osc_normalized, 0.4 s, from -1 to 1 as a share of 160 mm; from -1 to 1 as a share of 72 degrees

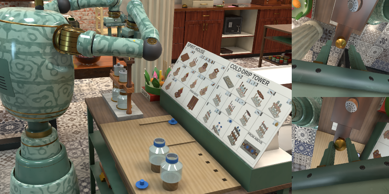R 405 -217 1119, -1 18 -98, 100 4 0, 26. L 541 40 1123, 0 0 -100, -93 36 0, 41. Base. Camera -728 -1352 1520, 69 62 -37, 68 -74 2

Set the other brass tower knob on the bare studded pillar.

[0.002, 0.001, -0.099, 0.000, 0.000, 0.000, 0.73, -0.002, 0.006, -0.144, 0.000, 0.000, 0.000, 0.25, 0.000, 0.000, 0.000]
